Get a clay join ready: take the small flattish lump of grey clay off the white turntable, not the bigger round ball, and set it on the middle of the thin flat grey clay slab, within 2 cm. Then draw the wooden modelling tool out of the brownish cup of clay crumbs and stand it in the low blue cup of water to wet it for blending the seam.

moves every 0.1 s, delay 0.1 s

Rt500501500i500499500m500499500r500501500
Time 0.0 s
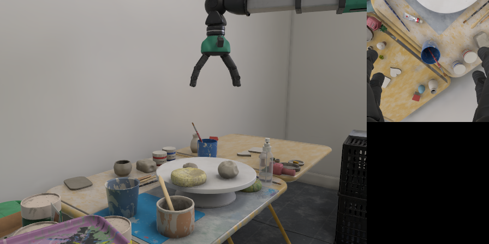C509 R527505499500600500401500490126t518426647i518574647m482574647r482426647e550443489

R498500497500504501500t500509500i500491500m500491500r500509500
R496500492501511501500t500512500i500488500m500488500r500512500
R495500488502518502500t500511500i500489500m500489500r500511500
R493500485503522503500t500508499i500490499m500490499r500510499
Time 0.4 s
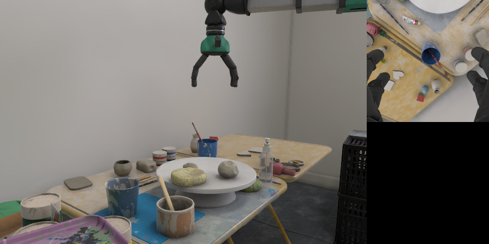C509 R525505496498600502400498506108t518438647i518562647m482562647r482438647e550443486

R492500484503525503500t500506500i500489500m500489500r500511500
R492500482502526504500t500505500i500489500m500489500r500511500
R492499483502525505500t500506500i500488500m500488500r500512500
R492499483502525505500t500507500i500489500m500489500r500511500
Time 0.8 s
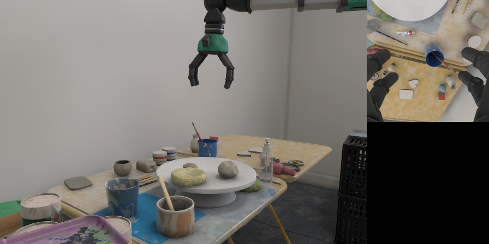C509 R522504489494600507410491543088t518445647i518549647m482549647r482451647e549443476

R492499483501525505500t500508500i500489500m500489500r500511500
R492499483501525505500t500508500i500488500m500488500r500512500
R492499483501526505500t500509500i500495500m500495500r500505500
R491499482500526506500t500509500i500495500m500495500r500505500
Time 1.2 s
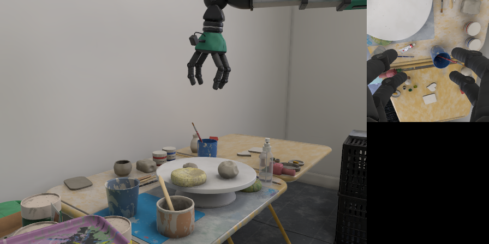C509 R518504481490599512435484574065t518455647i518537647m482537647r482463647e548443467

R492498483500526507500t500510500i500496500m500496500r500504500
R492498483500525507500t500503500i500493499m500493499r500507499
R492498483500524507500t500512498i500478495m500478495r500522495
R492498483499525507500t500503499i500497499m500497499r500503499
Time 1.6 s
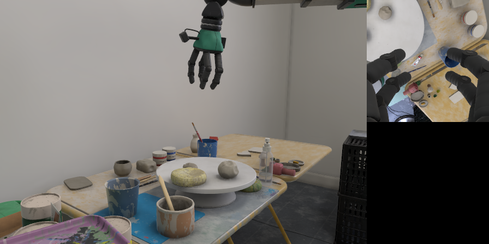C509 R514503474486597517470479593047t518465646i518528646m482528646r482472646e548443458

R492498483499525507500t500513497i500488497m500488497r500512497
R491498483499524507500t500498501i500511502m500511502r500489502
R492498483499524508500
R492497483498525509500
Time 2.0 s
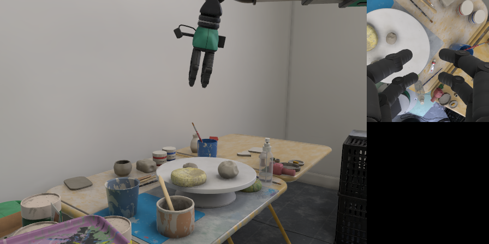C509 R510502466482596522509479597043t518469646i518528646m482528646r482472646e546443449

R492497483498525509500
R492497483498524509500
R492497483498524509500
R492497483497524509500
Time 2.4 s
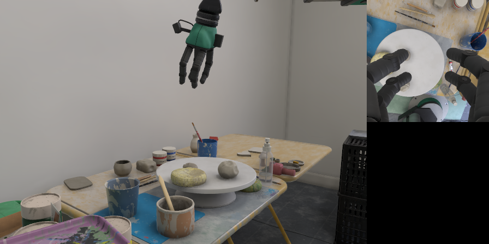C509 R507501458478594527547486587049t518467647i518532646m482532646r482468646e545443440

R492497484497522509500
R493497486498520509500
R494497489498516507500
R496498491498512505500
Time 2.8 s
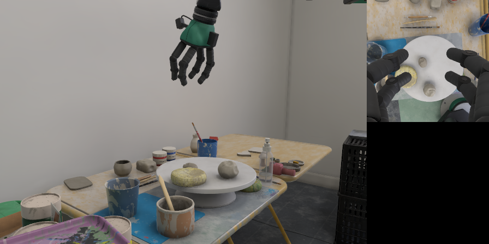C509 R503500452475592531572497569049t518467647i518532646m482532646r482468646e544443433

R498499495499507503500
hold
hold
R500501500500500500500
R500502500
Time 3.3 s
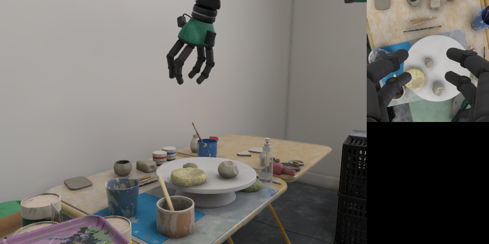C509 R503499451474591531577500564049t518467647i518532646m482532646r482468646e544443432

R500506500e501506500
R500511500e501511500
R500517500e500517500
R500522500e500520501
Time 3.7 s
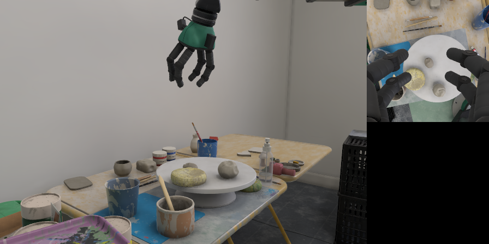C509 R503503451474591531577500564049t518467647i518532646m482532646r482468646e544448432

R500526500e499522502
R500527500e498521502
R500527500e499521502
R500527500e499521501
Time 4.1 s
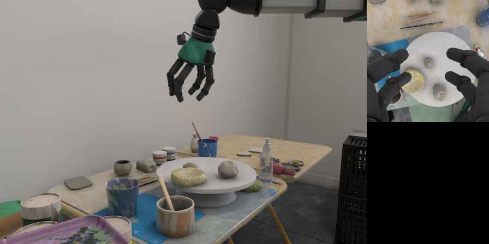C509 R503513451475592530577500564049t518467647i518532646m482532646r482468646e543458432

R500526500e500521501
R500526500e500521500
R500527500e500521500
R500526500e500521500
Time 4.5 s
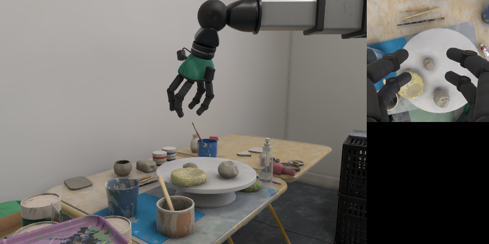C509 R503523451475592530577500564049t518467647i518532646m482532646r482468646e543468432

R500527500e500521500
R500527499e500521500
R500526500e500521500
R500526500e500521501
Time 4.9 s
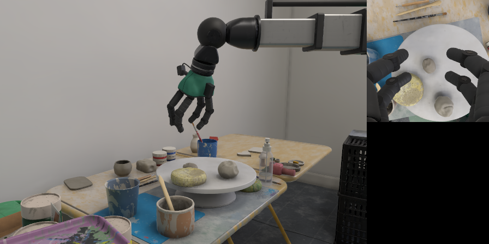C509 R503533451475592530577500564049t518467647i518532646m482532646r482468646e543478432

R500526500e500521501
R500526500e500521500
R500523500e501521499
R500517500e502519498
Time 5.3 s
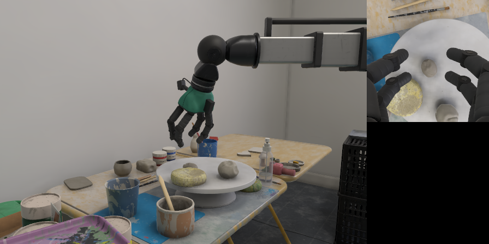C509 R503543451475592530577500564049t518467647i518532646m482532646r482468646e543488432

R500509500e502511499
hold
hold
R500500500
hold
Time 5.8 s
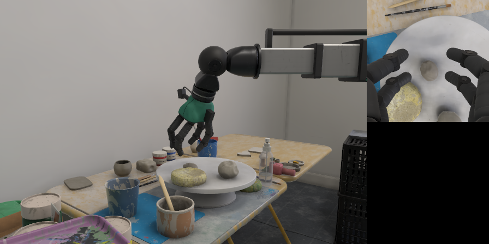C509 R503547451474591531577500564049t518467647i518532646m482532646r482468646e544491432

hold
R500502500
R500508500e500508500
R500516500e500516500
R500522500e500520501
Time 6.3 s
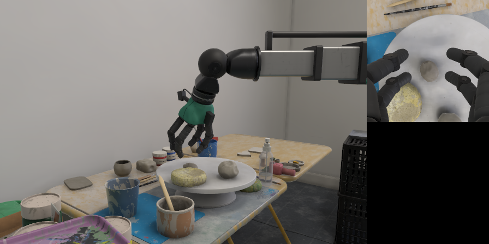C509 R503550451474591531577500564049t518467647i518532646m482532646r482468646e544494432

R500523500e500522500
R500519500e501519500
R500510500e501511500
hold
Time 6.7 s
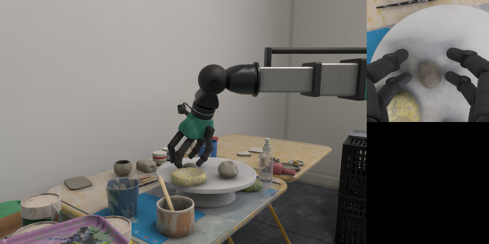C509 R503558451474591531577500564049t518467647i518532646m482532646r482468646e544502432

hold
hold
R501500501t500504500i500496500m500496500r500504500
Rt500508500i500493500m500493500r500507500
Rt500508498i500489498m500489498r500511498
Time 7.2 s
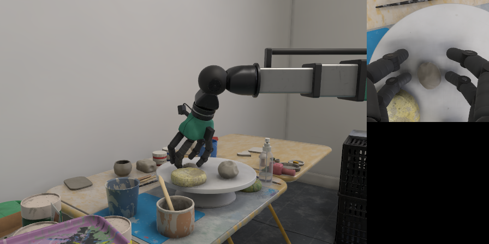C509 R503558451474591531577500564046t518469647i518531646m482531646r482469646e544502432

Rt500502500i500498500m500498500r500502500
Rt500504501i500496501m500496501r500504501
Rt500503501
Rt500503499i500496499m500496499r500504499
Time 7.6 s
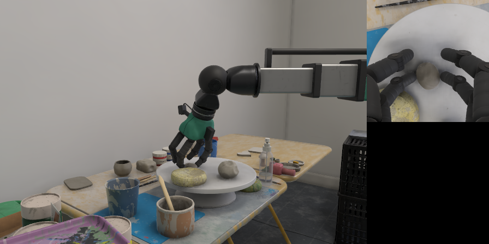C509 R503558451474591531577500564033t518476647i518525646m482525647r482475646e544502432

Rt500514495i500479493m500478493r500521493
Rt500501500i500499500m500497500r500502500
Rr500501501
Rm500501501
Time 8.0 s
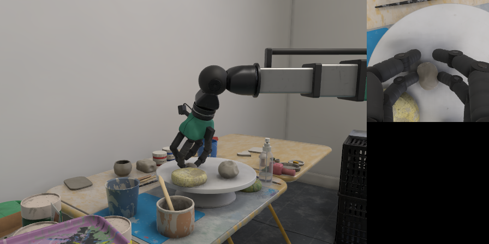C509 R503558451474591531577500564016t518483645i518515644m482522646r482478646e544502432

Rt500497501r500501500
hold
hold
R500495500e501495500
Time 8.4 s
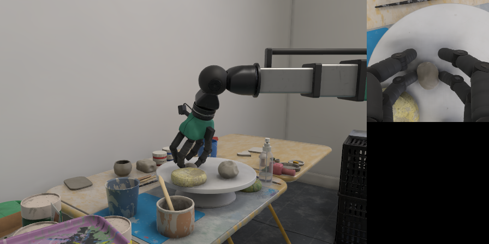C509 R503558451474591531577500564027t518478647i518521646m482523647r482477647e544502432

R500487500e501488500
R500482500m500498499r500502499e501482500
R500483500e501483500
R500489500e501489501
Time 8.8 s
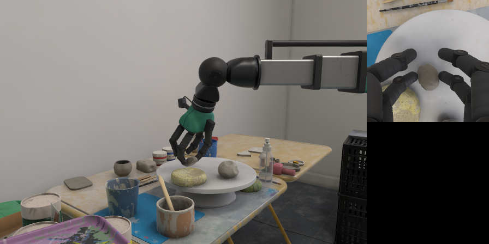C509 R503551451474591531577500564027t518478647i518521646m482523647r482477647e544495432

Rm500498499r500502500
Rr500503500
hold
hold
Rm500497500
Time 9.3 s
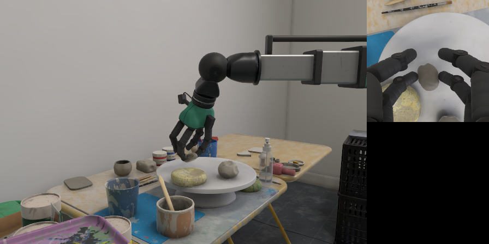C509 R503551451474591531577500564027t518478647i518521646m482523647r482478647e544494432

hold
R498500501r500503499
R488500504500498501500m500497499
R474500507500496501500
R462500510500495500500
R454500512500493500500
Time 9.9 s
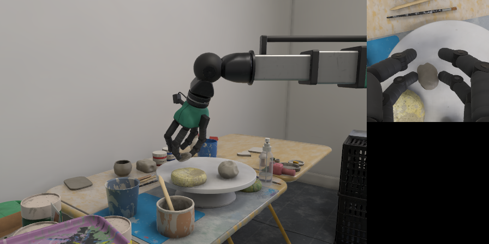C509 R495550453472591530574500567027t518478647i518521646m482522647r482478647e535494435

R451500513500492501500
R450500513500492501500r500502499
R450500514500493501500
R451499513501493501500
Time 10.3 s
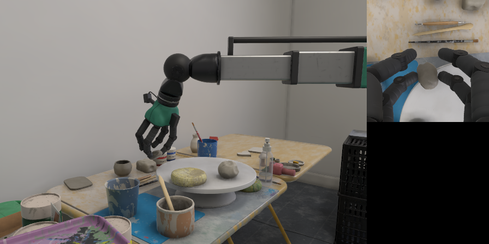C509 R473550459469591527566501575027t518478647i518521646m482522647r482478647e515494442

R451499513501492501500
R450499514500492501500
R451499514500492502500
R451499513501492502500
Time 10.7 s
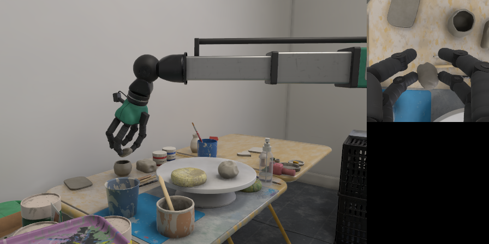C509 R450550465465591523556501583027t518478647i518521646m482522647r482478647e495494450

R451499513501493501500
R450498513501493501500
R454498512501493502500
R460499511501494501500r500503499
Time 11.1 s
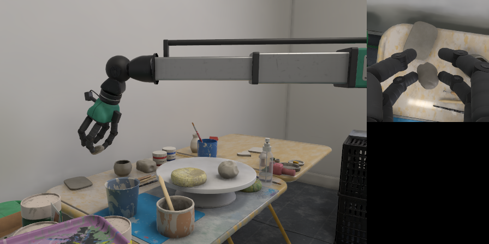C509 R428550471461590520547500588027t518478647i518521646m482522647r482478647e475494456

R469499509501495501500
R478499506500497501500
R489499503500498501500
hold
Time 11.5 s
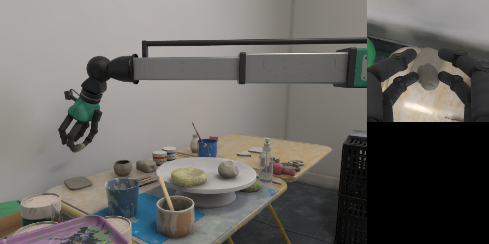C509 R416549474459589518541500591027t518478647i518521646m482522647r482478646e466494460

R500499500
hold
hold
hold
R500502500
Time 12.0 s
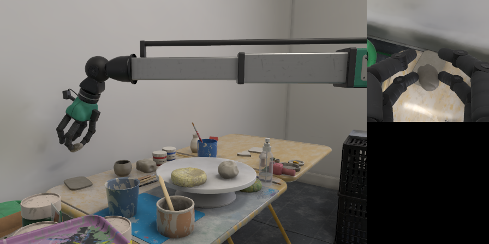C509 R415549474458589518540500592027t518478647i518521646m482522647r482478646e466494460

R500507500r500502500e500507499
R500514500e500514499
R500521500e499519500
R500527500e497521501
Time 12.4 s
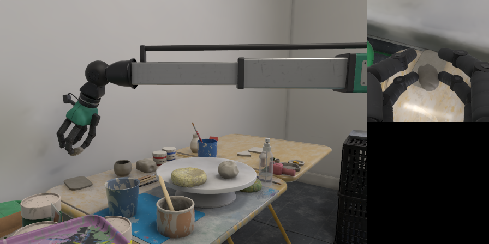C509 R415555474458589518540500592027t518478647i518521646m482522646r482478647e466500460

R500527500e497522501
R500527500e498521500
R500526500e499521500
R500526500e500521500
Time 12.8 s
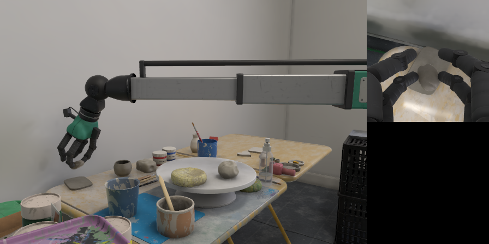C509 R415565474460590518540500592027t518478647i518521646m482522646r482478647e465510460

R500526500e500521500
R500523500e501521499
R500517500e503519498
R500509500e502510499
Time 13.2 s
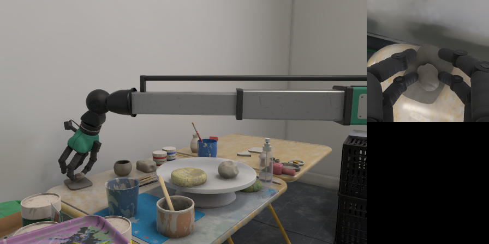C509 R415574474458589518540500592027t518478647i518521646m482522646r482478647e466520460

hold
hold
Rt500497500i500504500m500501500r500499499
R500500500t500490500i500510500m500509500r500491499
Rm500511500r500489499
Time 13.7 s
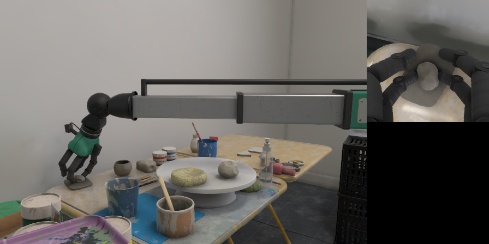C509 R415575474458589518540500592034t518475647i518525647m482524646r482476646e466520460

Ri500507500r500491500
Rm500504500r500496501
hold
hold
Rr500501500
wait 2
R500498500
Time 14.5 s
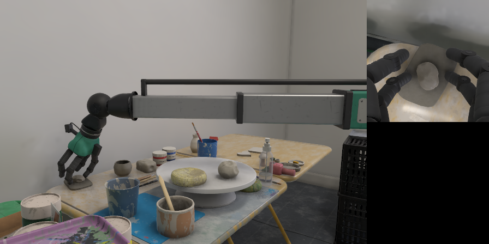C509 R415575474458589518540500592047t518468647i518532647m482532646r482468647e466520460

R500494500e500494500
R500487500e500487500
R500480500e501482499
R500474500e503478498
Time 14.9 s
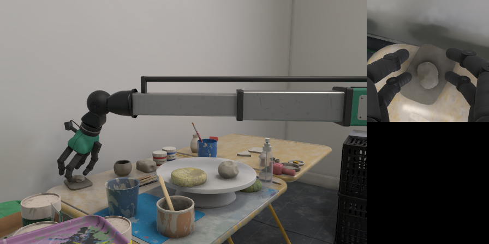C509 R415571474458589518540500592047t518468647i518532647m482532646r482468647e466515460

R500471500e504478498
R500472500e503479498
R500473500e501479499
R500474500e500479499
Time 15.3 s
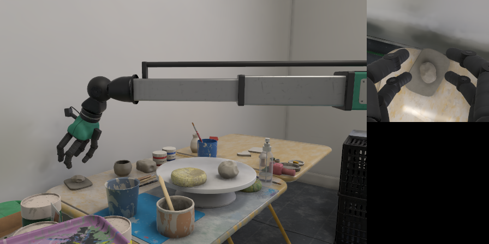C509 R415560474456588519540500592047t518468647i518532647m482532646r482468647e467505459

R500475500e500479500
R500474500e500479500
R500474500e501479499
R500477500e498479500
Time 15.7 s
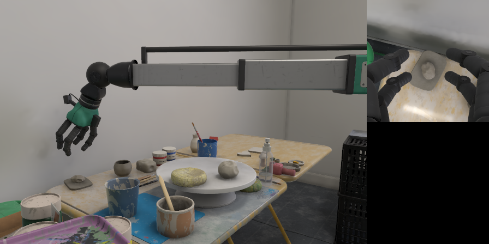C509 R415550474457588519540500592047t518468647i518532647m482532646r482468647e467495459

R500484500e496482501
hold
hold
hold
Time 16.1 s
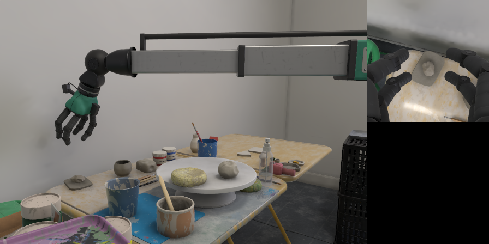C509 R415545474458589518540500592047t518468647i518532647m482532646r482468647e466490460

R500500500
hold
R501500499500501500500t500504500i500496500m500496500r500504500
R510501492499503499500t500512500i500488500m500488500r500512500
R520502484499506498500r500512500
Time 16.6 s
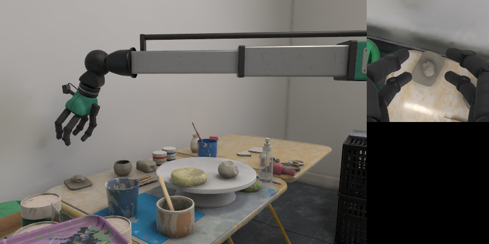C509 R416545474459589519541500591044t518470647i518530647m482530646r482470647e467490458

R528503477498509497500t500504499i500494499m500495499r500506499
R533504473498511496500t500513496i500481494m500481494r500519494
R535503472498511496500t500503499i500496499m500496499r500504499
R535503471498511497500t500511497i500486495m500486495r500515495
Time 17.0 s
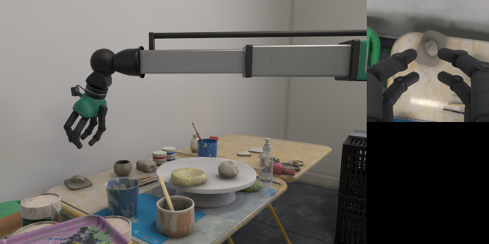C509 R429546463466591521554500584014t518484645i518514644m482515644r482486644e477490446

R536503472498512496500t500495502i500507503m500507503r500493503
R536503471499512496500
R535502471499511497500
R534502471499511497500
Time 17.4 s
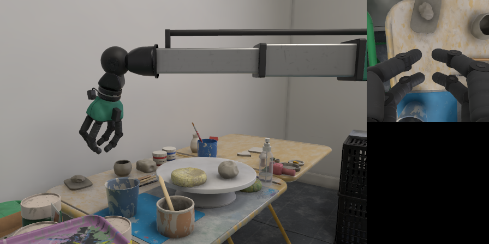C509 R446548450474593525568499573019t518482646i518517646m482518646r482483646e488490433

R535502472499512496500
R536502471500512496500
R536501471500512497500
R536501471500512497500
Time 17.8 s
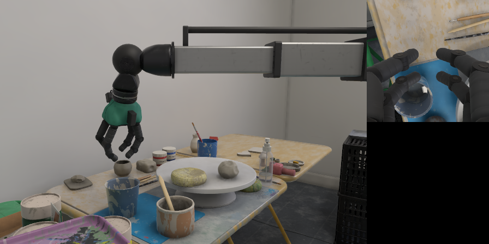C509 R462548437484595528580496560022t518481646i518519646m482519646r482481647e499490420

R535500472500511497500
R534500472501511497500
R532500474501511497500
R528500477501509498500
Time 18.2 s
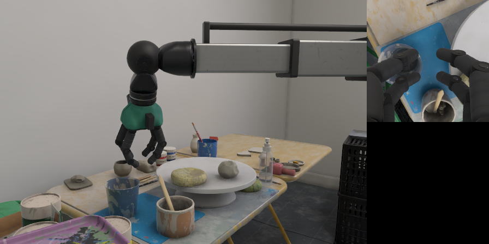C509 R478548425492595531589492544022t518481646i518519646m482520646r482481647e509490408

R521500482500507498500
R515500488500505498500
R508500494500503499500
hold
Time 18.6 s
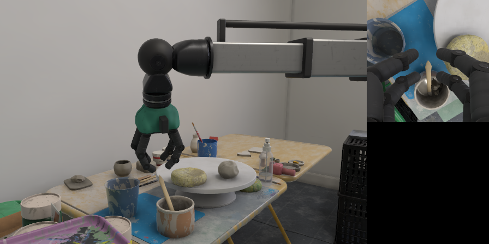C509 R487548418498595532593490535022t518481646i518519646m482520646r482481647e513490402

hold
hold
R499499500502501496500
R499497500503502493500
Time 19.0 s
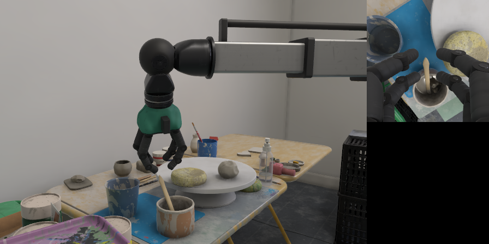C509 R487548418501594534593487534022t518481646i518519646m482520646r482481647e512490402

hold
R500499500501500499500
hold
hold
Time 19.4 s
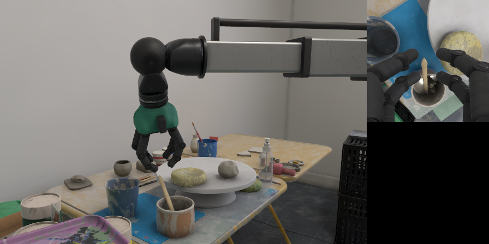C509 R487547418504593535593483533022t518481646i518519646m482520646r482481647e509490401

R500501500
R500506500e499506500
R500514500e499514500
R500520500e499519501
R500523500e499521501
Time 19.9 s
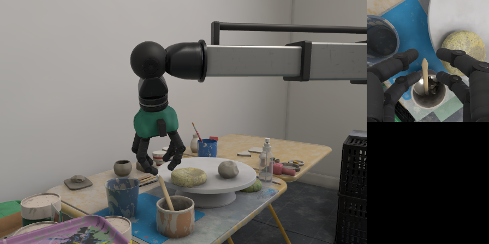C509 R487552418504593535593483533022t518481646i518519646m482520646r482481647e509495401

R500521500e499521500
R500515500e499515500
hold
hold
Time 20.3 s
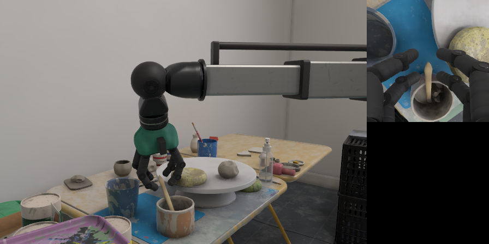C509 R487559418504593536593483533022t518481646i518519646m482520646r482481647e509502401

hold
R501500499t500504500i500496500m500496500r500504500
Ri500495500r500505500
Rt500504500m500496500r500505500
